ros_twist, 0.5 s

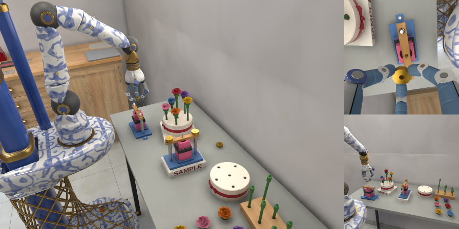R 370 17 177, 0 0 -100, -72 70 0, 24, tips 0 -20 145, 17 10 145, -18 10 145. Base. Camera 77 -1016 735, 35 77 -53, 90 -44 -5

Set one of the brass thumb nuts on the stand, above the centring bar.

twist: {linear: {x: -0.031, y: -0.073, z: -0.046}, angular: {x: -0.01, y: 0.00, z: 0.56}}
gripper: {position: 0.009}
thumb: {thumb_x: 0.000, thumb_y: 0.000, thumb_z: 0.000}
index: {index_x: 0.002, index_y: 0.002, index_z: 0.001}
middle: {middle_x: -0.002, middle_y: 0.001, middle_z: 0.001}
cmd_vel: {linear: {x: 0.000, y: 0.000}, angular: {z: 0.000}}
